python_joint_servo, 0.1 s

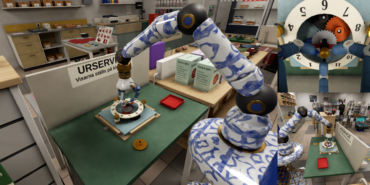R joints -16 39 0 86 0 54 -44, 567 146 91, 0 0 -100, 50 87 0, 35, tips 0 -26 132, 22 13 132, -22 13 132. Torso joints 524. Base. Camera 11 580 549, 63 -60 -49, -70 -72 -2
arm.servo_j([-0.281, 0.689, 0.000, 1.503, -0.001, 0.947, -0.770])
arm.gripper.move(0.035)
arm.move_thumb(0.000, -0.026, 0.132)
arm.move_index(0.022, 0.013, 0.132)
arm.move_middle(-0.022, 0.013, 0.132)
torso.move(0.524)
base.move(0.000, 0.000, 0.000)

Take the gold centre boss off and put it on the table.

arm.servo_j([-0.281, 0.689, 0.000, 1.504, -0.001, 0.946, -0.770])
arm.gripper.move(0.033)
arm.move_thumb(0.000, -0.023, 0.132)
arm.move_index(0.020, 0.012, 0.132)
arm.move_middle(-0.020, 0.012, 0.132)
base.move(0.000, 0.000, 0.001)
